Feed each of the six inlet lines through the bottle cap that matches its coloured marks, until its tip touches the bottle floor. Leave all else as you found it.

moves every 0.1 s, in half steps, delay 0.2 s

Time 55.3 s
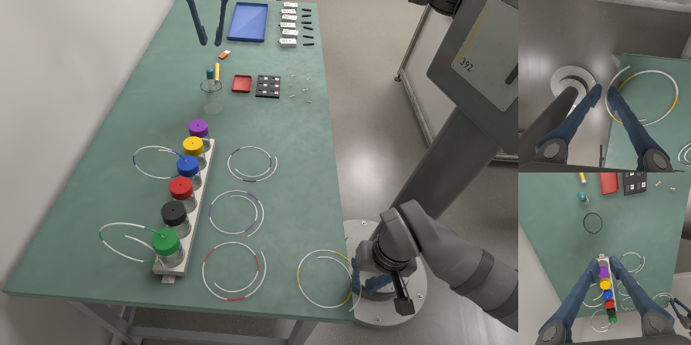C549 R473601448500600500600500493020e540559491 L566672315500600500401500513013e634607265

hold
hold
hold
hold
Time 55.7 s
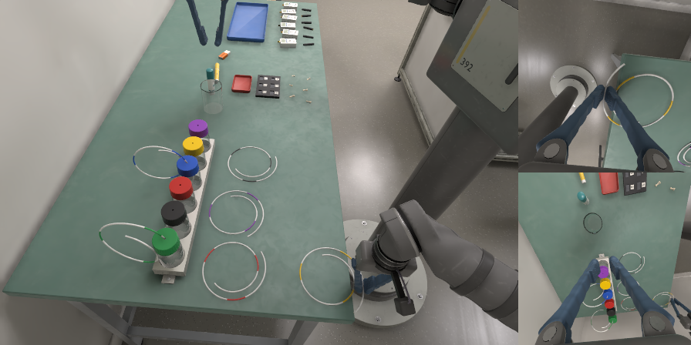C549 R473601448500600500600500493020e540559491 L566672315500600500401500513001e634607265

L492468501
L484436500e478478496
L470406501502496500500
L461396504504492498500
L451392505506488499500
L443390506506484499500
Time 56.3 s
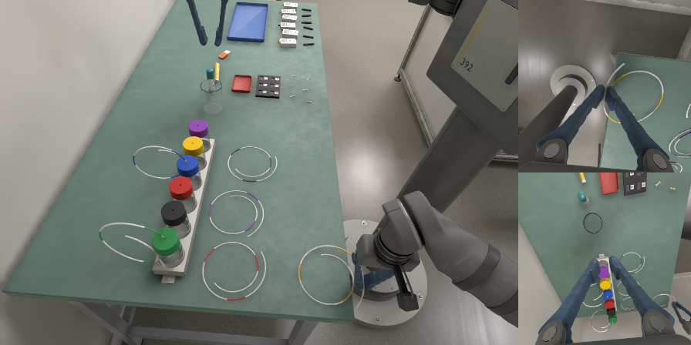C549 R473601448500600500600500493020e540559491 L562659315499600501401499511001e629602264

L436392514508478499500
L427394525510474499500
L421404542514468499500
L414416558516464502500
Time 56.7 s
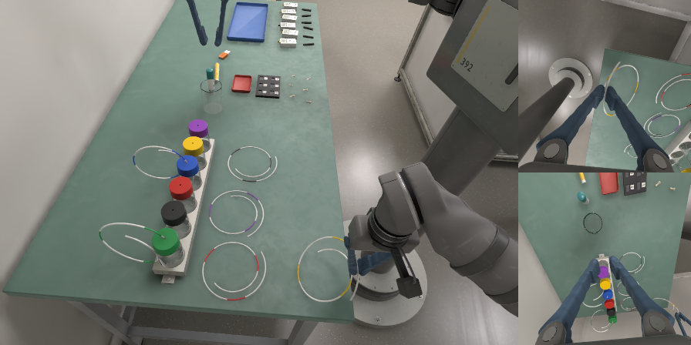C549 R473601448500600500600500493020e540559491 L553643316500600504400500501001e618592265

L410430571518460504500e422476540
L409442581520458504500e425486547
L411454587519458506500e431494549
L411462589519456508500e434498552
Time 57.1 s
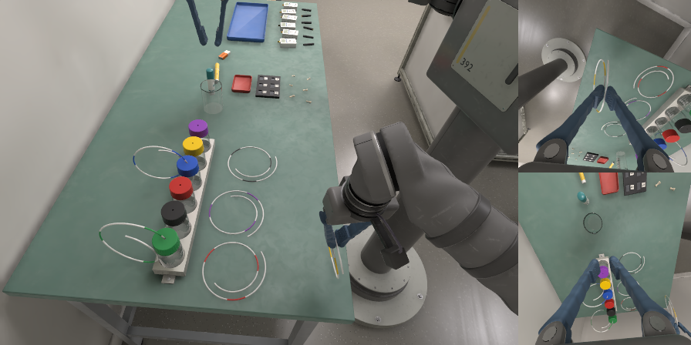C549 R473601448500600500600500493020e540559491 L537628328497599515403500477001e604587272

L410466591519456510500
L412470592519456512500
L412472592517458512500
L412474592517458514500
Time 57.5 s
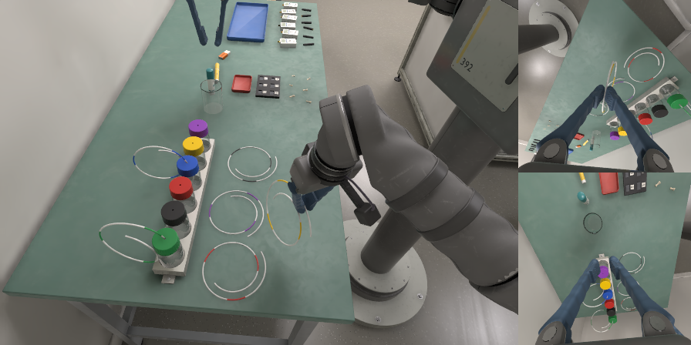C549 R473601448500600500600500493020e540559491 L521622343488597523412501453001e593586281

L410476591517458514500
L411478589516456516500e453510566
L411478589514456518500e453510570
L411480589514456518500
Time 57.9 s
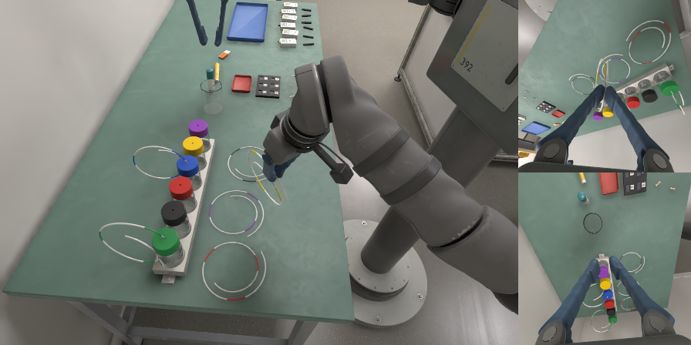C549 R473601448500600500600500493020e540559491 L508618356478593528424501435001e584586291

L411480589512456519500
L411482589512456519500
L411482589510456521500
L409486589510458521500
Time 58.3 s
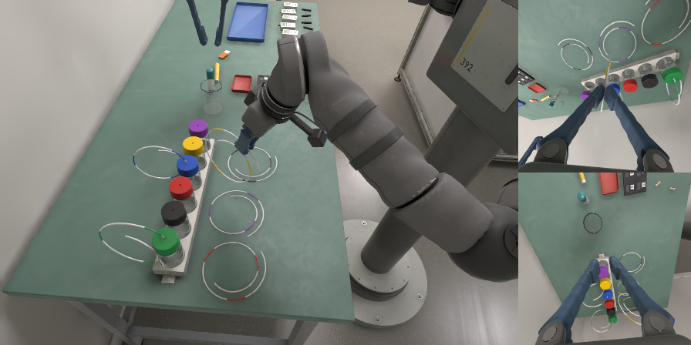C549 R473601448500600500600500493020e540559491 L493615371463589527443501418001e576586304

L405488589508458521500
L401490586508460521500
L395494580506462521500
L394500570504468519500
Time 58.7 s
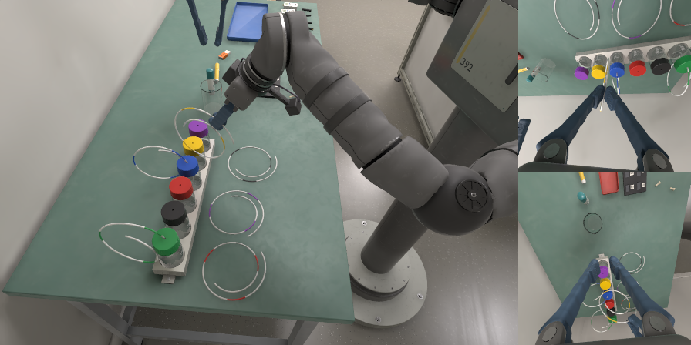C549 R473601448500600500600500493020e540559491 L475612388447582519467501406001e568584322

L396516552
L404532535499490508500
L434552515
L465566507
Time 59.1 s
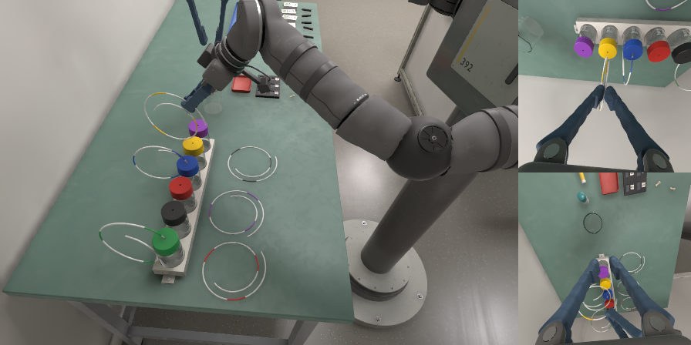C549 R473601448500600500600500493020e540559491 L458614398439579513481501402001e565579343

L490566499
L502560496
L504540496
hold
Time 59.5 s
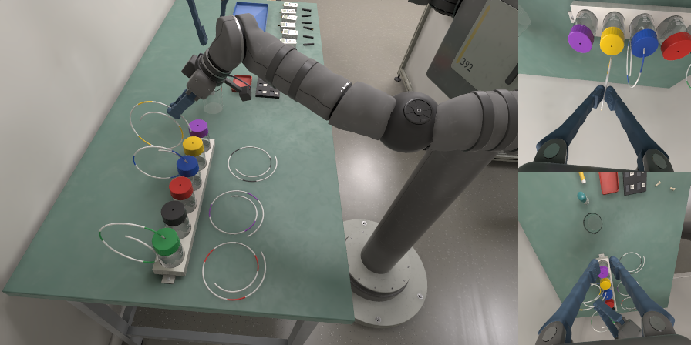C549 R473601448500600500600500493020e540559491 L454623399438578512481500402001e565582348

hold
hold
hold
hold
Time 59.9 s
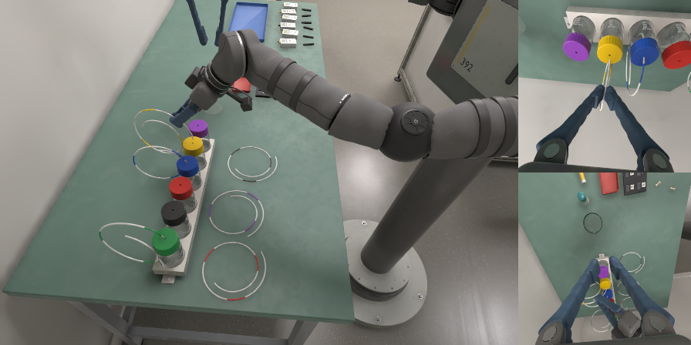C549 R473601448500600500600500493020e540559491 L454627399438578512481500402001e566584348

hold
hold
hold
hold
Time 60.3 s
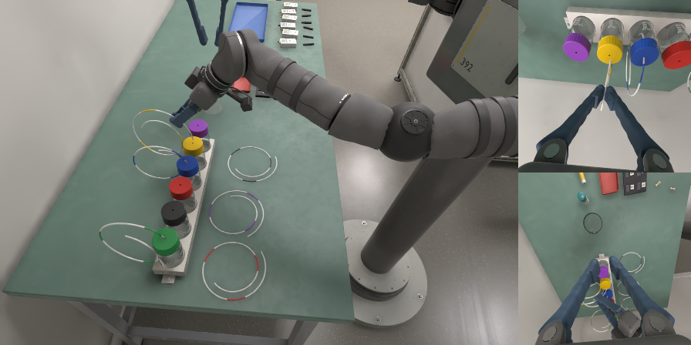C549 R473601448500600500600500493020e540559491 L454627399438578512481500402001e566584348

L498506502
L496510504
L493516505
L491516505
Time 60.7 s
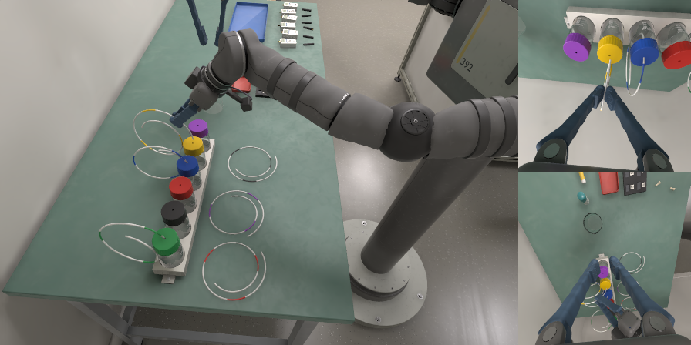C549 R473601448500600500600500493020e540559491 L454627399438578512481500402001e566584348

L494516501
L496512502
L498512502
L500512500
